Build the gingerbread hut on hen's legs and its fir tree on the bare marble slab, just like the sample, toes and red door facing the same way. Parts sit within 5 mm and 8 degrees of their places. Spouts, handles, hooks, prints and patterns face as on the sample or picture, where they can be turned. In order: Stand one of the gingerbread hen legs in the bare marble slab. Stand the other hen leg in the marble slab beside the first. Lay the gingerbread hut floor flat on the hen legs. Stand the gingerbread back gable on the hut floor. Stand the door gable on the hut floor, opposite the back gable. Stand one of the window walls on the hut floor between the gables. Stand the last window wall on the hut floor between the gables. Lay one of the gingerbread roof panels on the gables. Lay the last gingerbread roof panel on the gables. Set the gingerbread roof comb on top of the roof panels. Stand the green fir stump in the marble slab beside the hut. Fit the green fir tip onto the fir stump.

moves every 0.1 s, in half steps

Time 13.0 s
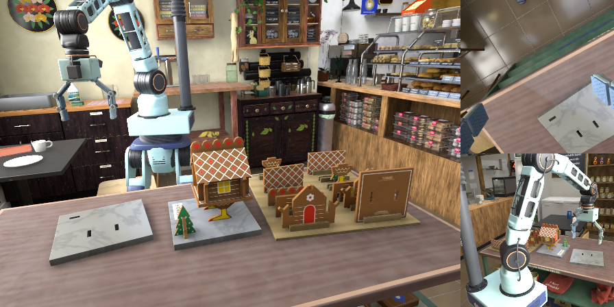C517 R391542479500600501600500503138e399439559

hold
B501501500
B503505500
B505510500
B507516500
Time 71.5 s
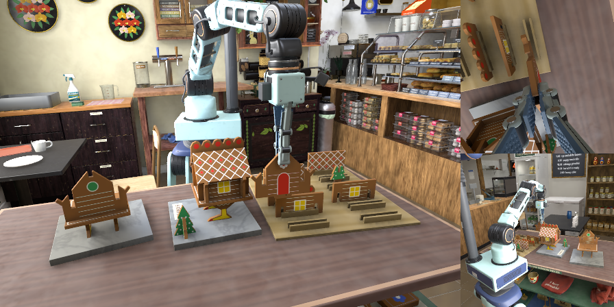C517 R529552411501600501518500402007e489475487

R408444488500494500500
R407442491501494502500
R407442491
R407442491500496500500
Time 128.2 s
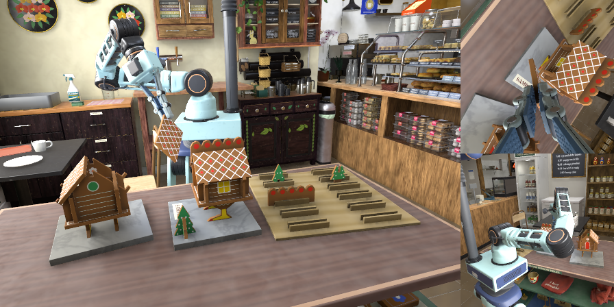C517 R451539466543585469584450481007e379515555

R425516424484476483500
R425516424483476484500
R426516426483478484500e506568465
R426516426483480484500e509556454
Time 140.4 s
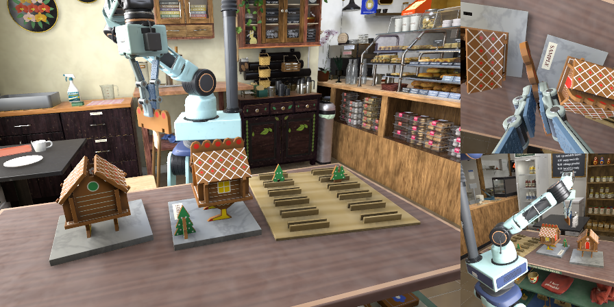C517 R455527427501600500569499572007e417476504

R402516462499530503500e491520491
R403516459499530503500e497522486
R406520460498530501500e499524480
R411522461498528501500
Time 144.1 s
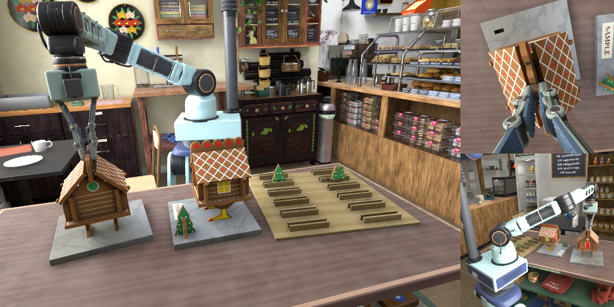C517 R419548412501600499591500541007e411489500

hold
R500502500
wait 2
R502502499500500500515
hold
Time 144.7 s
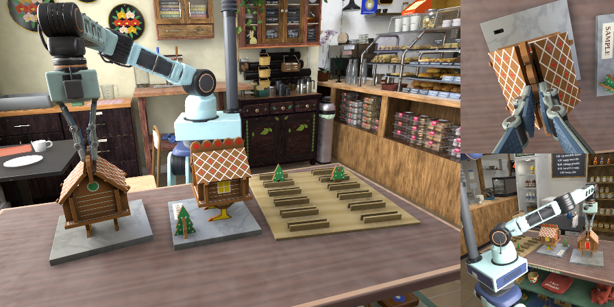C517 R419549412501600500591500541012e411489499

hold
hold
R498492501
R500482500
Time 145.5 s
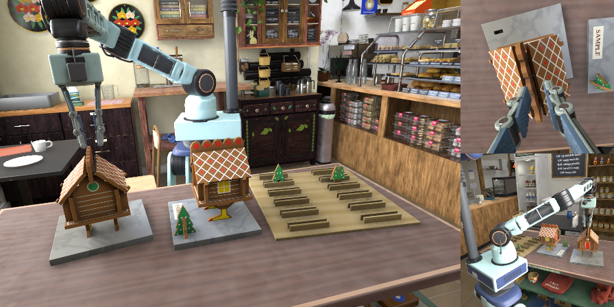C517 R423539414501600499590500544022e413485500

R575486544501480497500e482482530
R590500549501478497500e483482532
R595508551501478497500e487484527
R596510553502476495500e491488521
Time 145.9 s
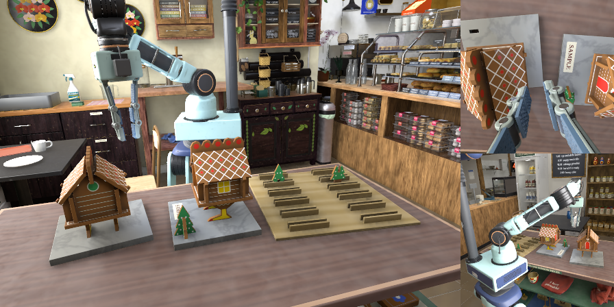C517 R442540425502600499581499558022e410481507

R595510554502476495500e494492514
R596512553502476495500e498494508
R596512553502476495500e502494504
R596512553500476496500e504496498
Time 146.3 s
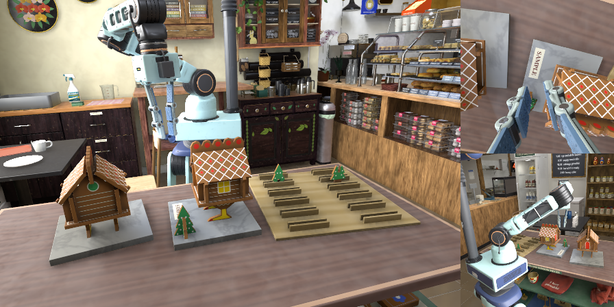C517 R463542437504600500570497572022e410479509

R596512553500476496500e508498494
R595512551502476495500e511498487
R597514550502476495500e517500482
R598516547500476496500e523500476
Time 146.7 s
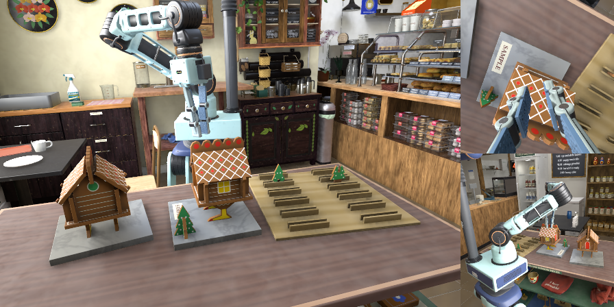C517 R483545448506600501555496583022e412478507

R600516546500476496500e529502469
R601516541500476496500e533504464
R599520537500476496500e540506460
R600524535500476496500e545508458
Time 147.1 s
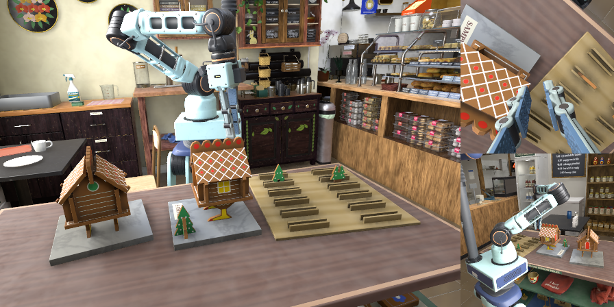C517 R505549457508600501539495592022e420478499

R602526534500476496500e553510456
R602526529497476495500e558512455
R603526527497476495500e564514454
R602528525498478496500e569514456
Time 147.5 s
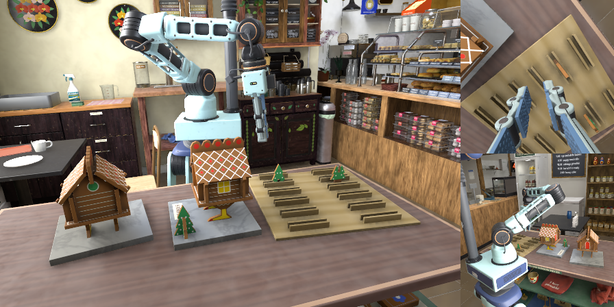C517 R527555464510599502522496597022e433480490

R604528524497478495500e575518458
R602528525497476495500e577520461
R601528523497476495500e580522466
R603530522497478495500e583524469
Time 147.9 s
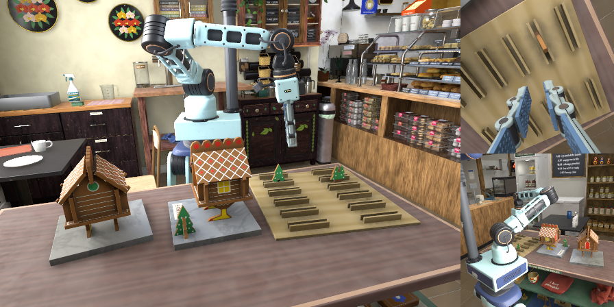C517 R549561469513599503505497600022e451484481

R603530522497478495500e586526474
R602528525497476495500e587526481
R599530524497478495500e587528485
R595532521497478495500e585530489
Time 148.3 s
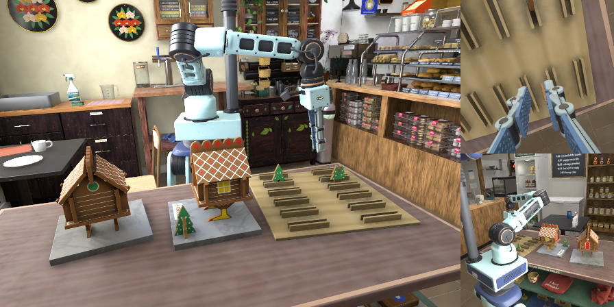C517 R571568474515599504488498599022e471490477

R585536518495480496500e576532493
R562540514496486497500
R541538510498492496500
R520530503
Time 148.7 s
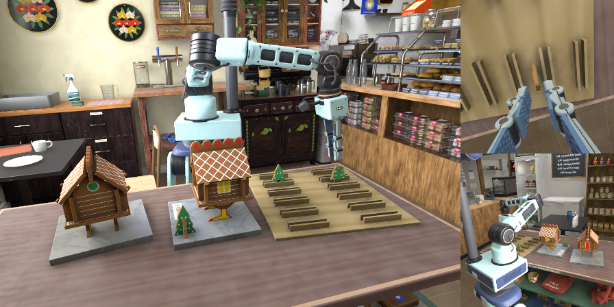C517 R584576477516599504478500598022e484496476

R504516500499498498500
R500506500
hold
hold
hold
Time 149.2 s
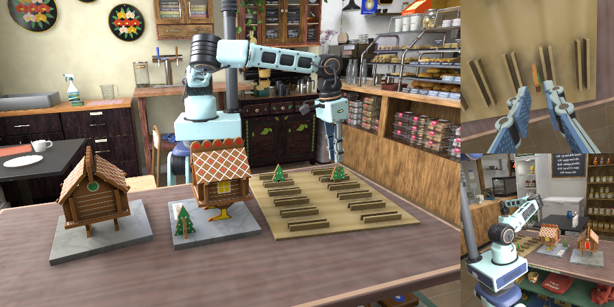C517 R584577477516599503478500597022e485497476

R498506501
R496516500
R496530500
R497538499
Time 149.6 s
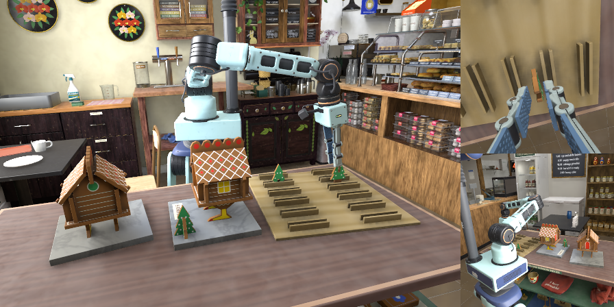C517 R583582477516599503478500597022e485499475

R500540500499500498500e501524493
R500538500
R500528500
R501516502
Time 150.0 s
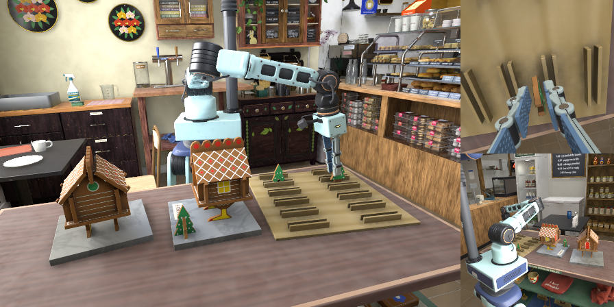C517 R583589477517599503478501597022e485503474

hold
hold
R499500498
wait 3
R500500500500500500485
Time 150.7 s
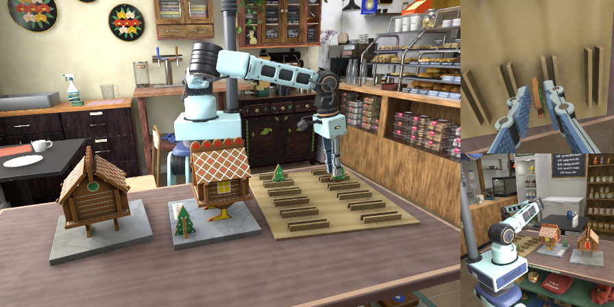C517 R583590477517598503478501597022e485503474

hold
hold
hold
hold
hold
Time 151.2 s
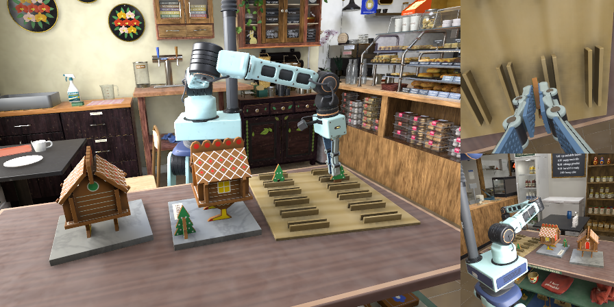C517 R583590477517598503478501597008e485503474

R500494500500500500497
R500482500
R500468500
R498456501
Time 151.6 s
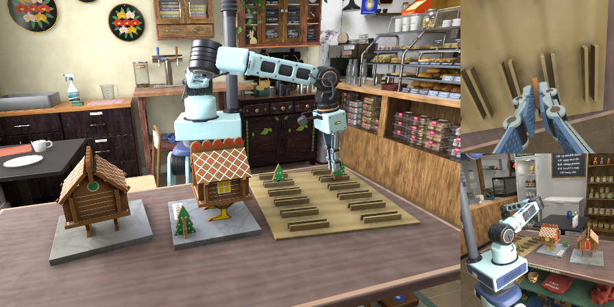C517 R583585477517599503478501597007e485501474

R487440500e480474504
R465426498e462468505
R441426495e439462505
R418440496502498499500e418464508
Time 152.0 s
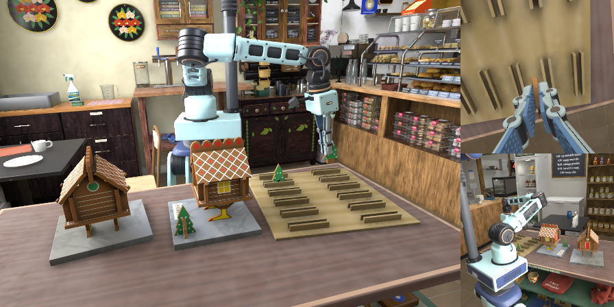C517 R574570477517598503478501597007e476494476

R404458495503496501500e405472510
R396472492501496502500e400482513
R394484493e398490516
R390490493501498502500e396494522
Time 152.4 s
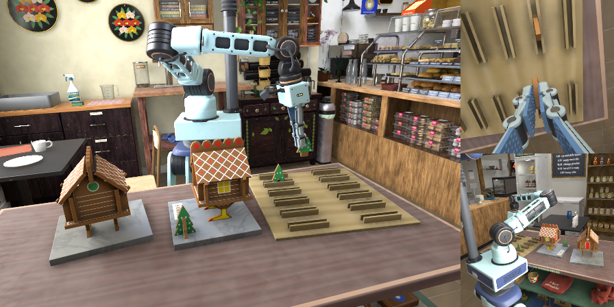C517 R551564475517598503475501597007e454489478

R390492493503496501500e397498528
R392494492e398502534
R392494492501496502500e401506539
R392492494e405508544
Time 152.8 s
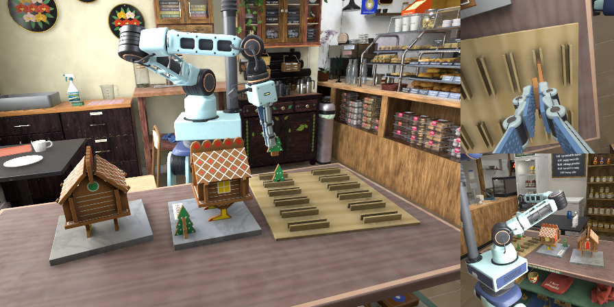C517 R528563473517598504473501596007e432489485

R392492494501496502500e409508551
R392494492e412514556
R389494491501498502500e415518561
R390492493501496502500e421516565
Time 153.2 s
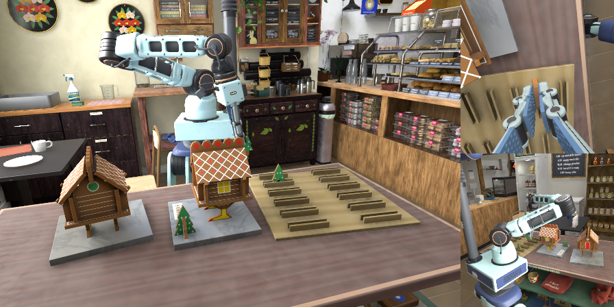C517 R504561472517598504471501596007e412492498

R392492494e428518566
R392494492501498502500e434522567
R392494492501498502500e443522567
R391492491501496502500e448520569
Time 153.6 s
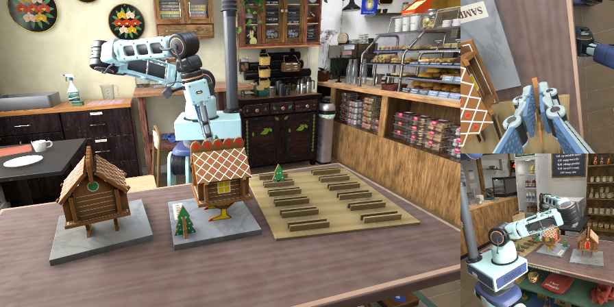C517 R480559470517598505469500595007e396497513

R393492491e456518567
R392496490499496503500e462518564
R392498485e468518558
R393500478501498502500e476520545
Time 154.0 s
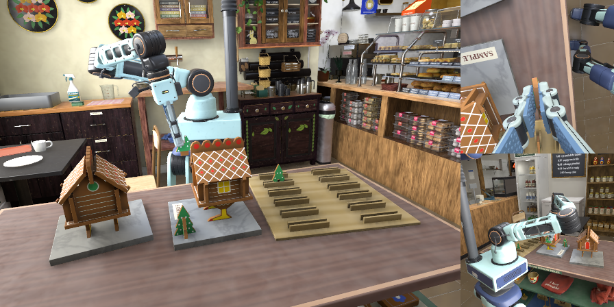C517 R457558467517598506467500594007e387502527

R393504473501498502500e481520537
R396508467499496503500e486518525
R398512462e491518514
R401516455501498502500e496514502
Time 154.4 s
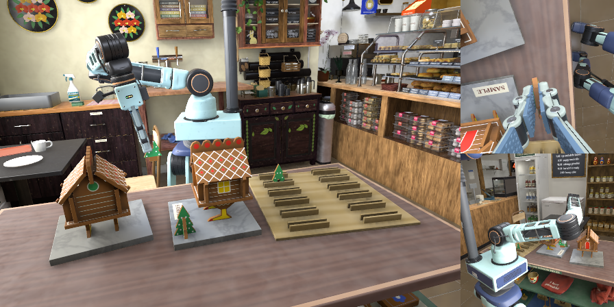C517 R434560460517598506465500594007e384506533

R405520449501496502500e500516491
R409524444e504516478
R411526439499498503500e507516471
R413528435497498504500e511516462
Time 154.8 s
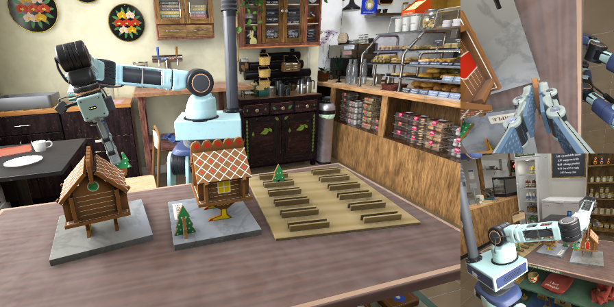C517 R415565448517598507463500593007e385510529

R415530434497498504500e516516453
R417534433499498503500e521514450
R420540436499498503500e524518444
R425548440497496504500
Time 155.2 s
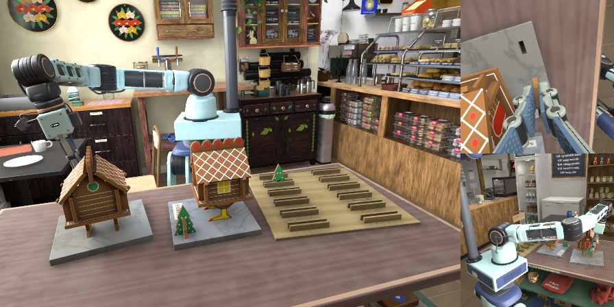C517 R397573435517598508461499592007e389514518

R438554452
R455554463
R475548475
R490534485
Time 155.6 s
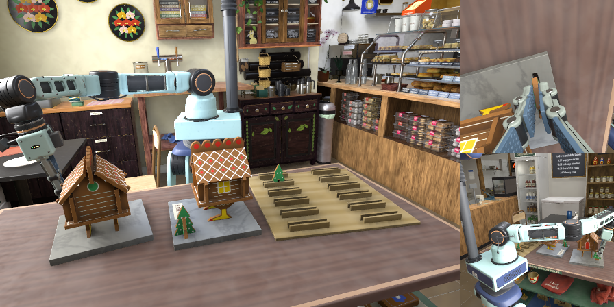C517 R389583428517598508460500592007e394519509

R497520495
R499508498
hold
hold
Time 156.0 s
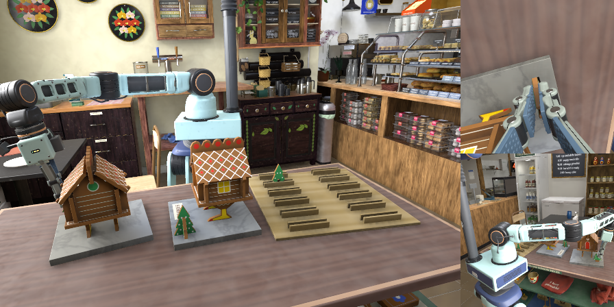C517 R388585428516598507460500592007e394520509

hold
hold
R500500500501500497500
R500500500502500495500
R499502498502500492500
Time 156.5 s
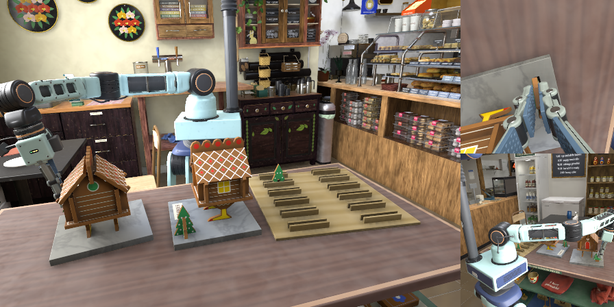C517 R388585428519598508460500592007e394520508

R497502499504500491500
R497502499505500493500
R497500499503500494500
R499500498503500494500
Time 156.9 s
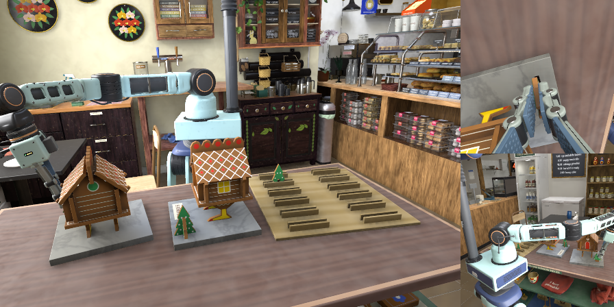C517 R388585428524596511460500592007e397521504

R497502499502500492500
R497502499502498492500
R497502499502500492500
R497502499505500493500
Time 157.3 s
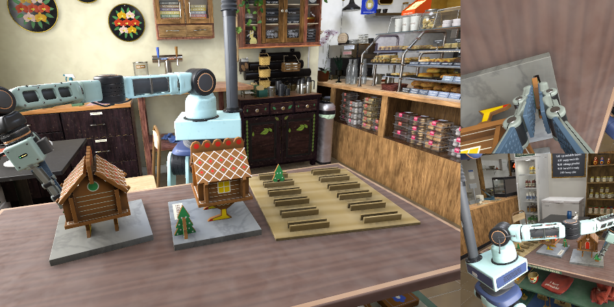C517 R387586427531594513460501592007e402522499

R496502497503500494500
R496502497503500494500
R496502502e573506438
R504500503502500499500e551504459
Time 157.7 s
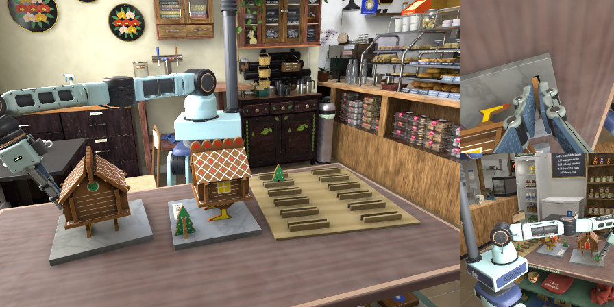C517 R387586427535592515460500592007e414523488

Re518500486
R499498503500500500500
R501500502e492500506
Re489500508
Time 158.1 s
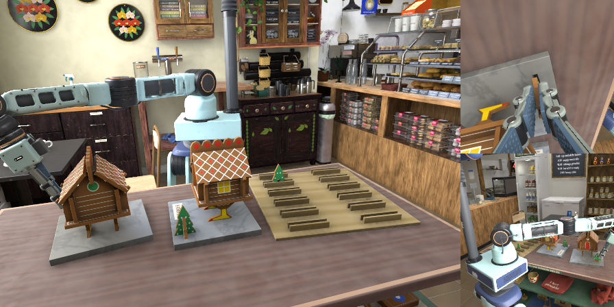C517 R387586428536592515460500592007e416523487

R501500502500500500500
hold
hold
Re487500509
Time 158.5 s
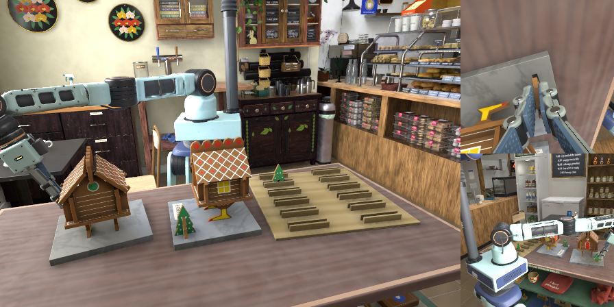C517 R387586428536592515460500592007e415523487

R501500502499500498500e482500514
Re487500509
R499500503e505500497
Re513500491
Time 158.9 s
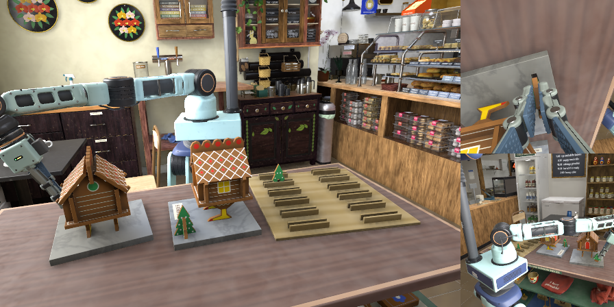C517 R387586428537592515460501592007e414523488

R503500501502500499500
hold
hold
R500500500
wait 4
R501500502
hold
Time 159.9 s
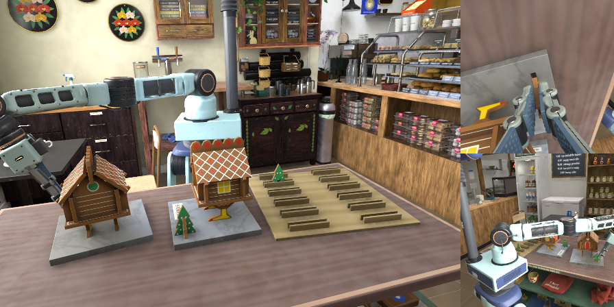C517 R388586428537592516460500592007e414523488

R500500500
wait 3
R500500500499500498500e508500494
hold
R503500501
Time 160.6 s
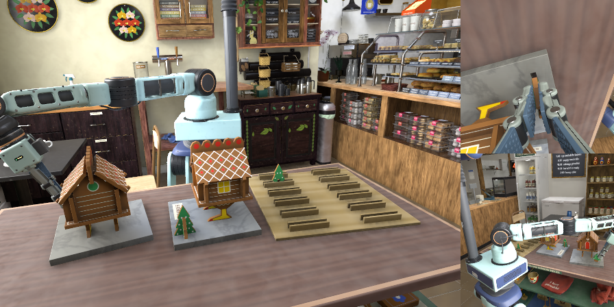C517 R388586428538591515460501592007e415523487

Re490500507
Re479500516
R498502501e471500522
R500504500e468502524
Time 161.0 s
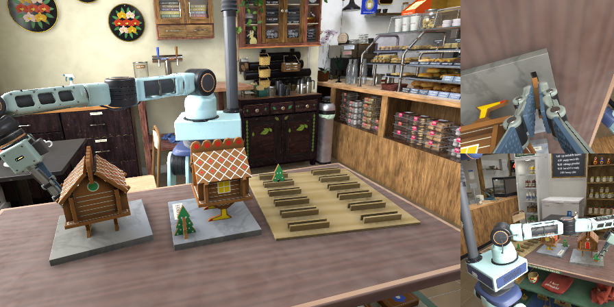C517 R388586428538591516460501592007e414523488

R499506503e487504509
R502506499e504504495
R502506499e502502499
R500506500
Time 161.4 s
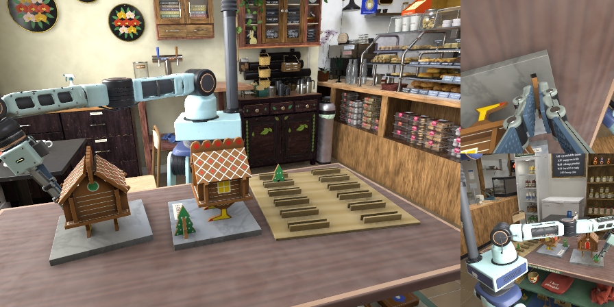C517 R388587428538591516460501592007e412524489

R498508501e502504499
R498510501e511506492
R502510499e510506493
R502516499
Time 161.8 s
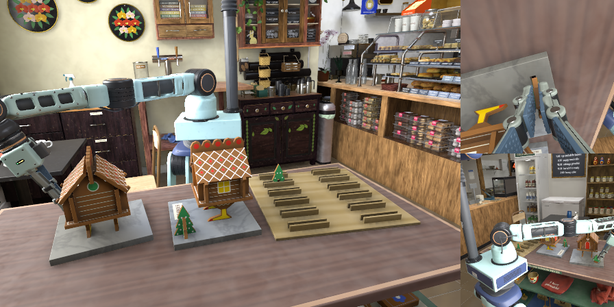C517 R388588429538591515460501592007e413525489

R500500500
Re506500494
Re513500491
Re514500488
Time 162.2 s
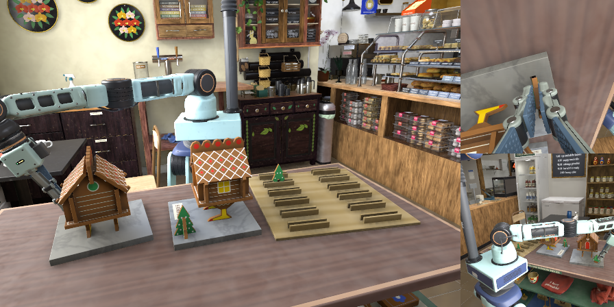C517 R388588429538591516460501592007e412525490

Re516500487
Re516500487
Re516500487
Re516500487
hold
R500504500
R500510500
R500514500
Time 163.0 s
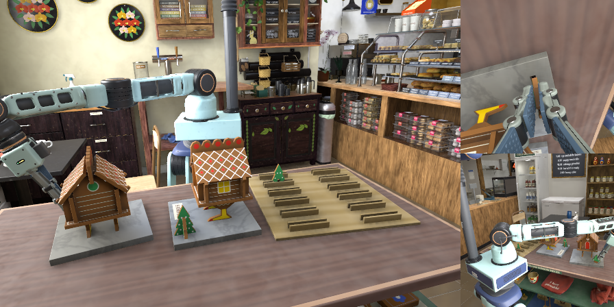C517 R388588429538591515460501592007e411525491

R500520500
R499502498
hold
hold
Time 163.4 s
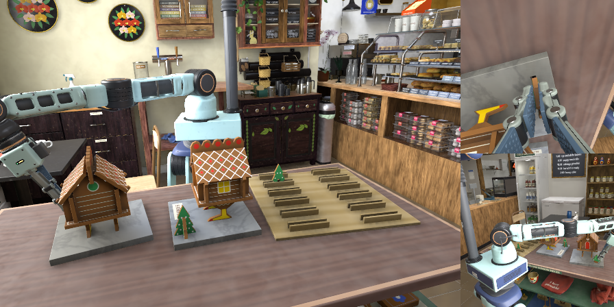C517 R388588429538591515460501592007e411525490

hold
R500502500
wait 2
R500506500
R500512500
R501516502
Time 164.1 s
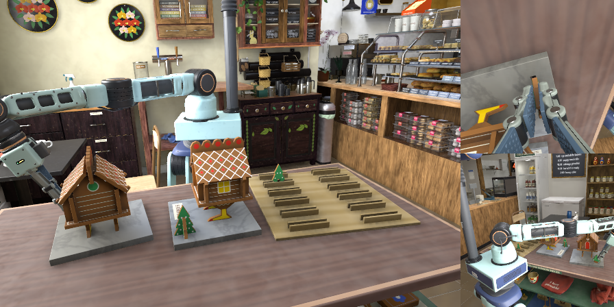C517 R388588429538591515460501592007e411525490

R501522502
R499502498
hold
hold
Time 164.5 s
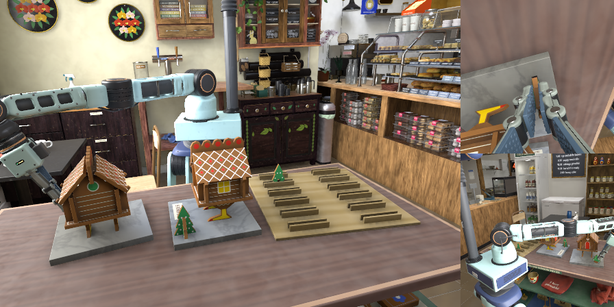C517 R388588428538591515460501592007e412525490

R499500503
hold
hold
R500498504
R500494504
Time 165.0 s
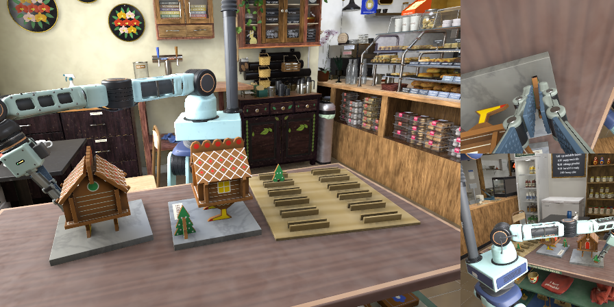C517 R388588428538591515460501592007e411525491

hold
hold
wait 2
Re525500480
Re535502472
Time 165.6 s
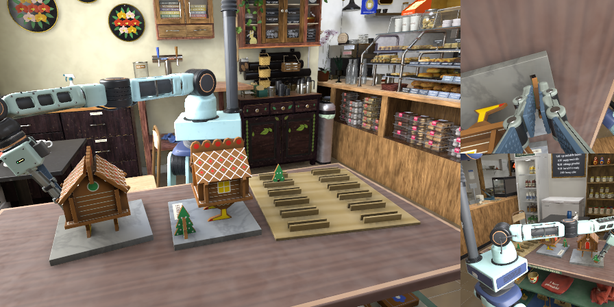C517 R388587429538591516460501592007e410524491

Re536502469
Re536502469
Re536502469
Re536502469
Re530502475
Re530502475
hold
Re526500477
R500498500e551502459
R501498502e556502456
Re528500480
